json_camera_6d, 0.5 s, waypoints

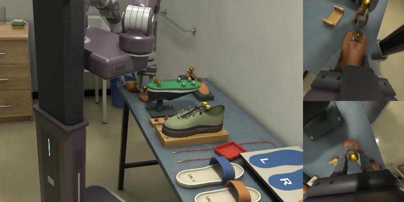R -33 -73 1691, -10 89 45, -100 -8 -5, 38. L -118 -101 1838, 32 93 -20, -83 17 -53, 73. Base. Camera 1563, 10 -89 -44
{"right": {"position": [-0.033, -0.073, 1.691], "rotation": [0.005, 0.457, -0.890, -0.995, -0.082, -0.048], "gripper": 0.038}, "left": {"position": [-0.118, -0.101, 1.838], "rotation": [0.457, -0.335, -0.824, -0.830, 0.171, -0.530], "gripper": 0.073}, "base": [0.000, 0.000, 0.000]}

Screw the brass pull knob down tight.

{"right": {"position": [-0.033, -0.073, 1.692], "rotation": [0.917, 0.252, -0.308, -0.387, 0.383, -0.839], "gripper": 0.038}, "left": {"position": [-0.118, -0.101, 1.838], "rotation": [0.459, -0.336, -0.822, -0.830, 0.168, -0.532], "gripper": 0.073}, "base": [0.000, 0.000, 0.000]}
